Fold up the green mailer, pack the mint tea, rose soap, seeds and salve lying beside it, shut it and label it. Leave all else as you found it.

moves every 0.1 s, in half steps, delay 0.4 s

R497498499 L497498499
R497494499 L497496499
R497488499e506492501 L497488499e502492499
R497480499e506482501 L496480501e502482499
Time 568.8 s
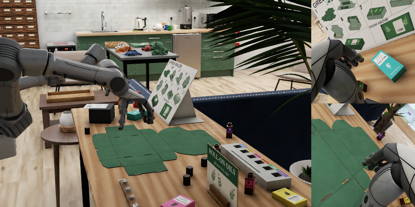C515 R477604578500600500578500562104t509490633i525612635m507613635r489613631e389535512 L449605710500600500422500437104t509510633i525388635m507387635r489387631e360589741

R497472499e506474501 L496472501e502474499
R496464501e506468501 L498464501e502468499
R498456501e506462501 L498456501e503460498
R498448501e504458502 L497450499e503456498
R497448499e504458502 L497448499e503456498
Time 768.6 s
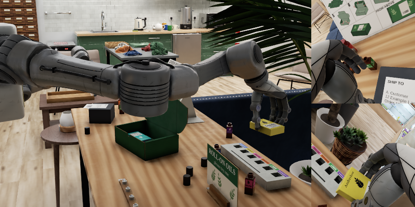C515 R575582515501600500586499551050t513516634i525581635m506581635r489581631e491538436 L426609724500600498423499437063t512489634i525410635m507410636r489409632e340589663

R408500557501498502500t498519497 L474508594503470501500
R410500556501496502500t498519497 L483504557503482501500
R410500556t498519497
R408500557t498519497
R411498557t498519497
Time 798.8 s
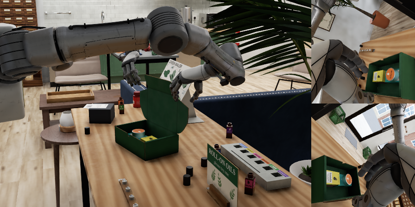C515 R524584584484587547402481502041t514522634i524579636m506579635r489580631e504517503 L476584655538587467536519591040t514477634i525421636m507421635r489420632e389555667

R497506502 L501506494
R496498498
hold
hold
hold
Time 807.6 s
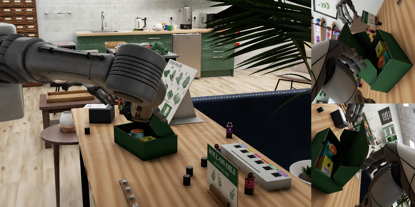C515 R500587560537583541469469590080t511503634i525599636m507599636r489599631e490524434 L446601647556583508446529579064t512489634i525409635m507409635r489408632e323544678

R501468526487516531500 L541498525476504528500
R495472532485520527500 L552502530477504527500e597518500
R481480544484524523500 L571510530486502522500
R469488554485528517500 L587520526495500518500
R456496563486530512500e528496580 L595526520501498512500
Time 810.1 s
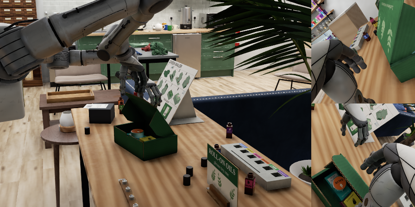C515 R473579607495600493559509580080t511503634i525599636m507599636r489599631e494488515 L488610663515597479437526573064t512489634i525409635m507409635r489408632e385554669

Rt498486497i504496501m501496502r498496502
Rt498483495i503496501m501496502r499495501
Rt498483494i503495501m501496502r499494501
Rt498488495m500495501r500493500
Rt499489495i501494501m500494501r500494500
Ri500494500m500493500r500494500
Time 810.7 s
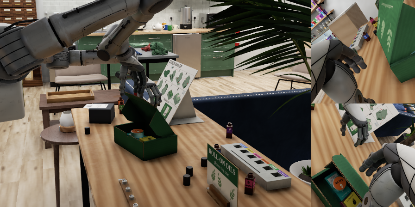C515 R473579607495600493559509580085t509491633i528593637m507593637r488593633e494488515 L488610663515597479437526573064t512489634i525409635m507409635r489408632e385554669

Ri499493500m500493500r500494500
Rt500496498i499493500m500493500r500494500
Ri499494500m500493499r501494500
Ri499494500m499493499r501494500
Ri499493500m499493499r500494500
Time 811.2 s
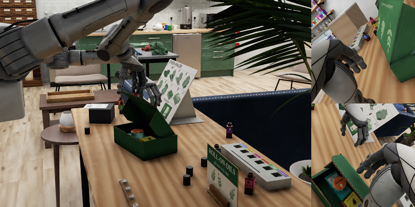C515 R473579607495600493559509580094t507474626i530583638m508584638r487582633e494488515 L488610663515597479437526573064t512489634i525409635m507409635r489408632e385554669

Ri499493499m499493499r500494499
R499498496i498492499m500493499r500493499
Ri498492499m500493499r500493499
R499498496i498493499m500493499r500494499
Ri499492498m500493498r501494499
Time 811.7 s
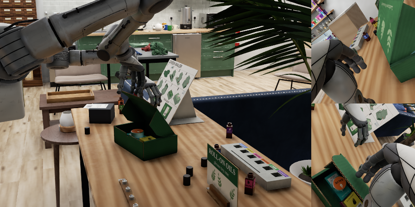C515 R473579607495600493559509580083t507474626i528573638m507572637r488572633e494488515 L488610663515597479437526573064t512489634i525409635m507409635r489408632e385554669

Ri499492498m500493498r501494499
Ri499494498m499494498r500494498
R507506503 L509506477501500502500e519496492
R522516514 L526518442506498506500
R532520522500502500500r500499500 L540526416509498506500
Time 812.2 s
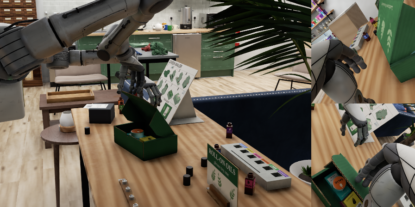C515 R473579606495600493559509580071t507473626i525560635m507561635r489562631e494488514 L488610663515597479437526573064t512489634i525409635m507409635r489408632e385554669

R529520519 L543530406509498506500
R523516513 L540530408509498506500
R516512509 L534530414508498504500e548506470
R509508506 L528528423505498504500
L519528432
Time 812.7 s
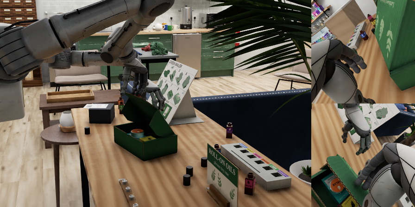C515 R478583610495600492559509580067t507473626i524556634m506556634r488557629e495492517 L495615651511598483435520573064t512489634i525409635m507409635r489408632e391555666

L508526447
Rt500497498 L495518460
R499498498 L489508473
L492502488
hold
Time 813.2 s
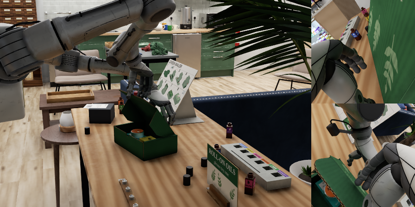C515 R481586612495600493559509580067t507473626i524556634m506556634r488557629e495495518 L503624630507599488433514573064t512489634i525409635m507409635r489408632e399558660

hold
hold
hold
L499496498
L501496497
hold
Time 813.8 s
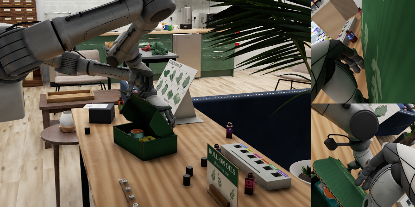C515 R481585612495600493559509580070t506470624i524556634m506556634r488557629e496495518 L502626626508599488433514573064t512489634i525409635m507409635r489408632e398559660

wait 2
R496506498
R494512499
R493516497502500499500
R492516496503500498500
R490520492505500497500
R489524491508500494500i500503501e511532498
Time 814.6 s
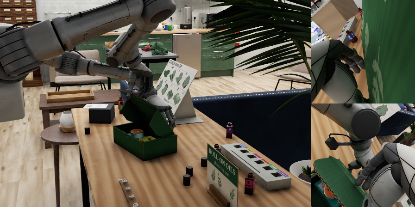C515 R481587612495600493559509580070t506470624i524556634m506556634r488557629e496496519 L502626626508599488433514573064t512489634i525409635m507409635r489408632e398559660

R489526491515500487500i501504502e514542493
R492522491524500482500i501507503e518556488
R493522493528500481500i502508504e520568484
R494524494528500481500i502511504e518574488
R495526496529500478500e514580493
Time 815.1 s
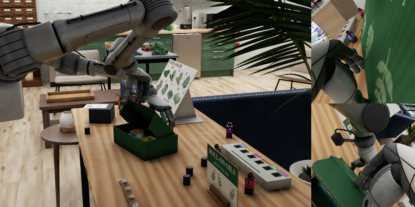C515 R478591611501600500560499580069t506470624i524553633m506556634r488557629e498502517 L502626626508599488433514573064t512490634i525409635m507409635r489408632e399559660

R495526496530498477500t500501501i499494498m501499500e513578491
R498532497529498478500i498491497m501497499
R504536499527498479500m501494498
R511542505523498484500m500491496
R518548512517498489500m499488495 Lt500498500
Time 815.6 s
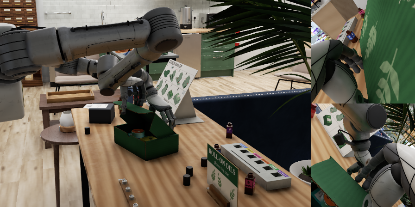C515 R477594610520594526557467575077t506469623i526564637m506559634r488557629e502519514 L502626626508599488433514573065t512490634i524409635m507409635r489408632e399559659

R528552520e498536504 Li503499500
R532546522496500501500t501507504m498498499e497518507
R523530513490508507500m499505502e496506512
R516526502489516509500t500503502m498510505e493508519
R509522499488518511500t500501501i500498499m499506503e493504522
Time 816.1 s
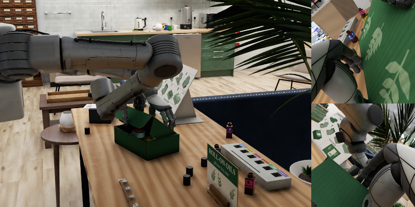C515 R480603612531585542552448568069t506470624i524556635m507552632r488557629e503535514 L502626626508599488433514573064t512490634i524409635m507409635r489408632e399559659

R503526498486514512500m500501500e493504519 Li502499501
R498528497485508513500t500498499m501497498e496500512
R497530495485502513500e497500509
Rt500501501m501498499
R502514499495500503500m501495499
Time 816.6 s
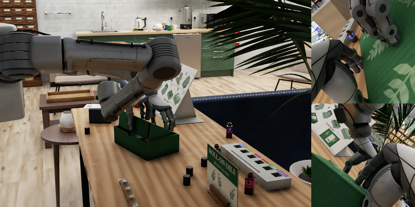C515 R484610613527592529564460566068t507474626i524557634m505560635r488557629e501535518 L502626626508599488433514573064t512489634i525409635m507409635r489408632e399559660

Rm500493498 Lt500500501
Rm499490497 Li502501499
R502514499m499489496
R497520492495492503500m499488495 Lt500496500i501500500m500501500
R490528485493488504500 Lt501489499i500503500m500503500
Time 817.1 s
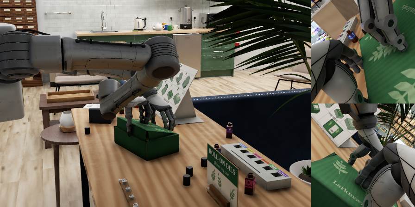C515 R483613612523594524567467567069t507473626i525558635m507559634r488557629e501535519 L502626626508599488433514573064t512489634i525408636m507409635r489408632e399559660

R487530485t500503502 Lt501481497i499508500m500505499
R487524487498496501500t500501501m500497499 Lt501484498i499510500
R488520489502498499500t499498499i500497499m500498499 Lt499496499i500505500m500501500
R492518491503498498500t498494496 Lt498505501i501500500m500498501
R495512496t497492496i500499500m500498499 Lt498509501i501497500
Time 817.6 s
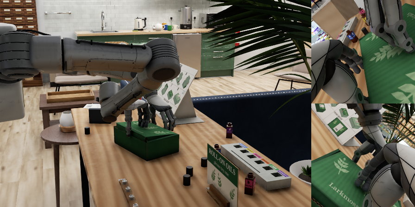C515 R481617610521595523564469570060t507475627i524556634m506548630r488557629e501537517 L502626626508599488433514573052t514480634i524411635m507412635r489408632e398559660

Rt500498499 Lt498508501i501496500m500498500
Lt498507500
Lt499505500i501496500m500498500
Lt499504500
Lt499503500
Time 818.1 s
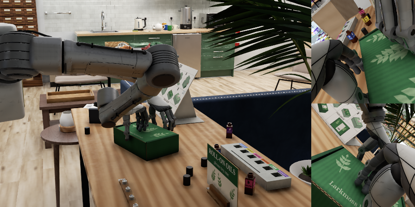C515 R480619609522594525563467570058t507477628i524556634m506546629r488557629e501541516 L502626626508599488433514573051t513481634i524415635m507411635r489408632e398559660

R499498498500500500500 L499498498
hold
Li500498500
hold
R497500499
Lt500502500i501498500m500499500
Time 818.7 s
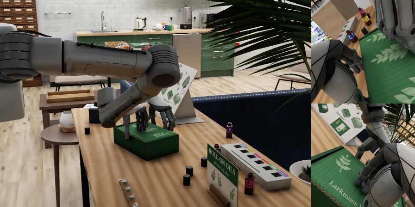C515 R480619609521594525563467570059t507475627i524555634m506546629r488557629e501541516 L502626626508599488433514573060t512487634i525412635m507410635r489408632e398559660

R499504498
R498506497 Li501498500
R498510497 Lt500501500
R498512497
hold
hold
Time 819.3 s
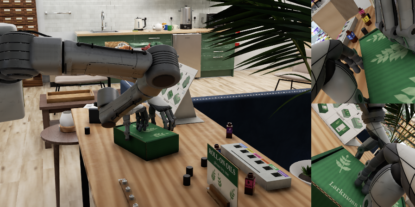C515 R480619609522594526563467570059t507475627i524555634m506546629r488557629e501541516 L502626626508599488433514573063t512489634i525409635m507409635r489408632e398559660

R496480498e501482504 L498474504
R495450496e504460499 L501448509
R493426497e507446493 L501434512
R491428494e505448497 L498434508
R495454496 L499438510i500501500
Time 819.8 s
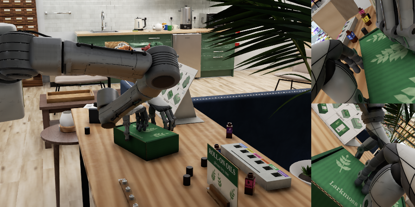C515 R479618609521594526563467570060t507475627i524555634m506546629r488557629e502540516 L502624626508599488433514573064t512489634i525409635m507409635r489408632e398558660

L501442509
R500496500 L501464504
hold
hold
hold
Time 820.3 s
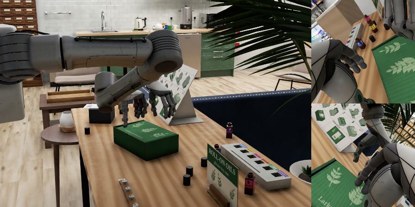C515 R478605608521594525563467571059t507475627i524555634m506546629r488557629e503530515 L503607629508599488433514573064t512489634i525409635m507409635r489408632e397549664

B501500505
B504498519
B508497536
B510496549
B511496553
B510496549
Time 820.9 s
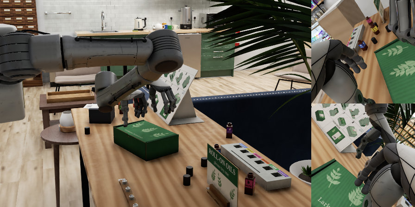C515 R478605610521594526562467571059t507475627i524555634m506546629r488557629e504530518 L502606631508599488432514572064t512489634i525409635m507409635r489408632e395549665

B507497536
B503499517
hold
hold
hold
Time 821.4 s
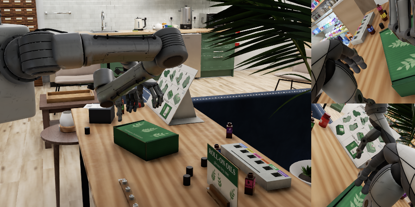C515 R466605632516594529548467581059t507475627i524555634m506546629r488557629e508530545 L486606657510599489421514559064t512489634i525409635m507409635r489408632e375549671

hold
hold
hold
hold
R523496480496486501500t502518507i501520501m501529506r500519502 L459492518499492496500t500497500i500503500m500503500r500503500
